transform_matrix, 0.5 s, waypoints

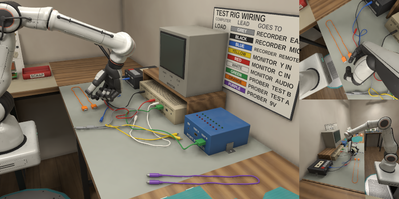R 428 -44 69, -75 -2 -66, 52 60 -61, 5, tips 24 47 154, 26 86 156, 9 62 105, -14 57 94, -30 55 85. Base. Camera 223 -1093 519, 39 83 -40, 90 -43 0
matrix: -0.406 0.518 -0.753 0.428 0.802 0.597 -0.022 -0.044 0.438 -0.612 -0.658 0.069; gripper: 0.005; thumb: 0.024 0.047 0.154; index: 0.026 0.086 0.156; middle: 0.009 0.062 0.105; ring: -0.014 0.057 0.094; little: -0.030 0.055 0.085
base: 0.000 0.000 0.000

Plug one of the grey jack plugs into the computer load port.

matrix: -0.732 0.516 -0.446 0.408 0.522 0.845 0.121 -0.151 0.439 -0.144 -0.887 0.059; index: 0.025 0.086 0.156; middle: 0.008 0.061 0.105; little: -0.030 0.056 0.085
